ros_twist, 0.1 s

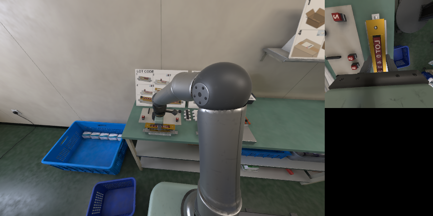R 432 212 72, 0 0 -100, -100 -1 0, 40. Camera 14 158 651, 71 7 -70, 9 -100 0

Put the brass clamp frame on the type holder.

twist: {linear: {x: -0.001, y: 0.000, z: -0.037}, angular: {x: 0.00, y: 0.00, z: 0.00}}
gripper: {position: 0.000}
